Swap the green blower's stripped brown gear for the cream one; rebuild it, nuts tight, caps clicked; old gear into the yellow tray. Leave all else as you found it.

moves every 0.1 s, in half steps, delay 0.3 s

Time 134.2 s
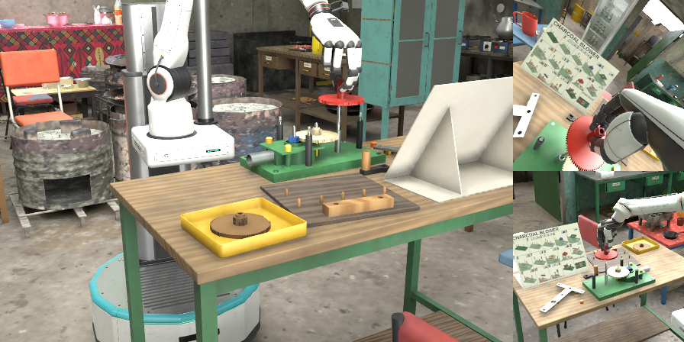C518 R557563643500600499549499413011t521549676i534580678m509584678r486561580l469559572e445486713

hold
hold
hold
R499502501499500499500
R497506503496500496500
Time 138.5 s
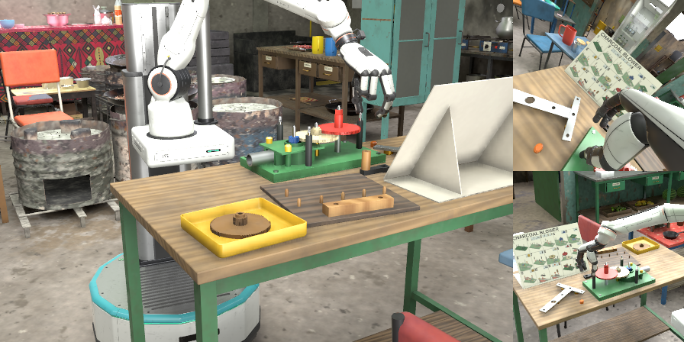C518 R584586663500600500568500426056t521528677i534605678m509605678r486558593l469556581e462492712

R581538533501478499500
R573534529500480497500
R556526522501486496500
R540516515501490496500
R520506508
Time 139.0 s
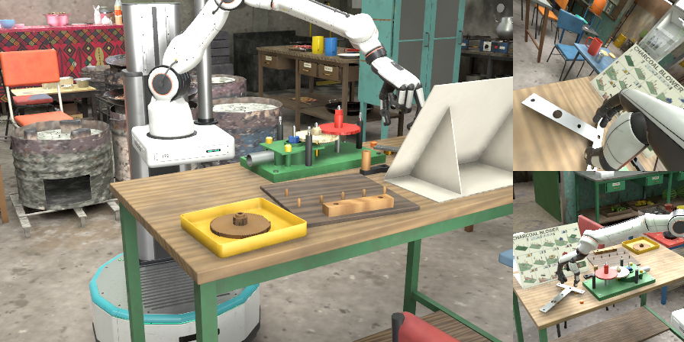C518 R608597673499600501582502443056t521528677i534605678m509605678r486558593l470555585e481505710

R503500503
hold
hold
R497510500499500499500
R496524502t500504500i500497500m500497500
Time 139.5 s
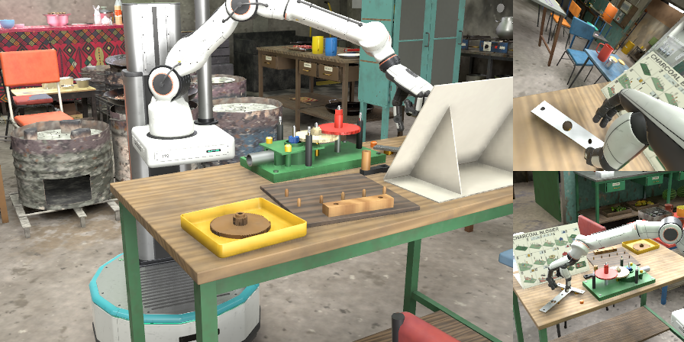C518 R618602676499600501586501450056t521528677i534605678m509605678r486558593l470555585e489511709

R496538502t500506500i500495500m500495500
R497540500t500506500m500495500
R497534500t500505500i500495500m500495500
R497522500t500505500i500495500m500495500
R497510500t500505500i500495500m500495500
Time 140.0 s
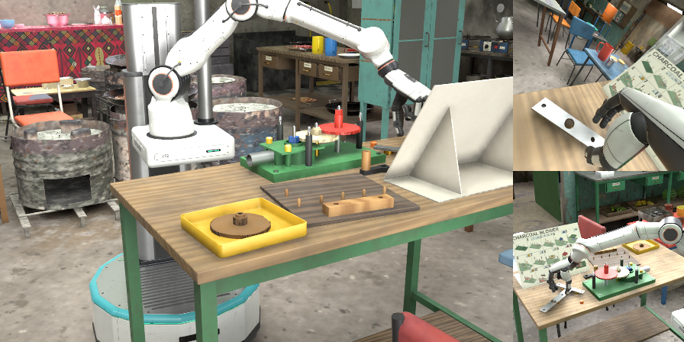C518 R617606676500600500586500450050t521531677i534602678m509602678r486558593l470555585e489512709

Rt500505500i500495500m500495500
Rt500501499i499500500m499500500
Rt501512497i499495499m500495498r500500499l500500498
Rt502524493i498490497m500490496r500500496l501500496
Rt503532490i498485496m500486495
